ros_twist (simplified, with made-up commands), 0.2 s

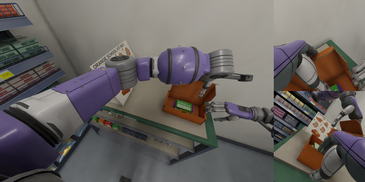R 494 -268 946, 4 54 -84, 6 84 54, 60, tips 15 9 124, 21 85 125, 4 84 125, -12 85 122. L 551 -165 1067, 7 -14 -99, -99 8 -8, 85, tips 15 3 124, 21 -96 125, 4 -97 125, -13 -97 122. Base. Head 20 46. Camera 123 28 1391, 65 24 -72, 34 -94 0

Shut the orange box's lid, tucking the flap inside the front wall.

right_twist: {linear: {x: 0.000, y: 0.000, z: 0.000}, angular: {x: 0.00, y: 0.00, z: 0.00}}
right_gripper: {position: 0.057}
right_thumb: {thumb_x: 0.000, thumb_y: 0.000, thumb_z: 0.000}
right_index: {index_x: 0.000, index_y: 0.000, index_z: 0.000}
right_middle: {middle_x: 0.000, middle_y: 0.000, middle_z: 0.000}
right_ring: {ring_x: 0.000, ring_y: 0.000, ring_z: 0.000}
left_twist: {linear: {x: -0.080, y: 0.010, z: 0.000}, angular: {x: -0.02, y: 0.10, z: 0.02}}
left_gripper: {position: 0.085}
left_thumb: {thumb_x: 0.000, thumb_y: 0.000, thumb_z: 0.000}
left_index: {index_x: 0.000, index_y: 0.000, index_z: 0.000}
left_middle: {middle_x: 0.000, middle_y: 0.000, middle_z: 0.000}
left_ring: {ring_x: 0.000, ring_y: 0.000, ring_z: 0.000}
cmd_vel: {linear: {x: 0.000, y: 0.000}, angular: {z: 0.00}}
head: {pan: 0.00, tilt: 0.00}
